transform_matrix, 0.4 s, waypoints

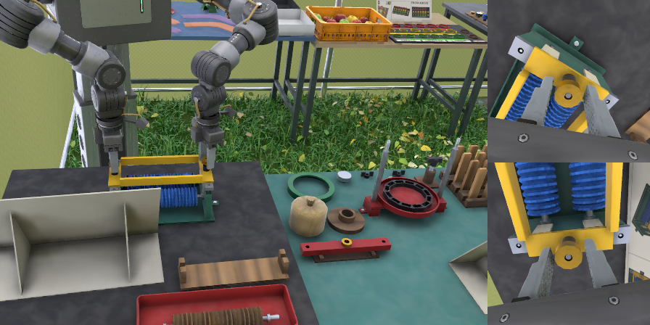R 459 -125 161, 0 0 -100, 98 -19 0, 38. L 539 124 161, 0 0 -100, 100 4 0, 38. Base. Camera 1658 -414 957, -72 43 -54, 47 88 7
right matrix: 0.191 0.982 0.000 0.459 0.982 -0.191 0.001 -0.125 0.001 0.000 -1.000 0.161; gripper: 0.038
left matrix: -0.038 0.999 0.005 0.539 0.999 0.038 0.001 0.124 0.001 0.005 -1.000 0.161; gripper: 0.038
base: 0.000 0.000 0.000

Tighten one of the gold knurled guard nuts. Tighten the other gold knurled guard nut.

right matrix: -0.632 0.775 -0.001 0.458 0.775 0.632 0.000 -0.125 0.000 -0.001 -1.000 0.160
left matrix: -0.791 0.612 0.001 0.539 0.612 0.791 0.000 0.124 -0.001 0.001 -1.000 0.160
